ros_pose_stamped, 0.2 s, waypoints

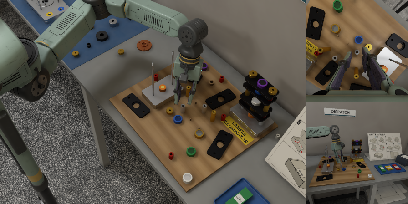R 622 -282 880, -22 -14 -97, -54 84 0, 29. Base. Camera 35 -824 1909, 38 46 -80, 76 -65 -1
pose: {position: {x: 0.6218, y: -0.2816, z: 0.8799}, orientation: {x: 0.281, y: -0.951, z: 0.037, w: 0.124}}
gripper: {position: 0.0288}
base: {forward: 0.0000, left: 0.0000, turn_left: 0.000}

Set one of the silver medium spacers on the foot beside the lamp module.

pose: {position: {x: 0.6218, y: -0.2816, z: 0.8729}, orientation: {x: 0.281, y: -0.951, z: 0.037, w: 0.124}}
base: {forward: -0.0001, left: 0.0001, turn_left: 0.000}
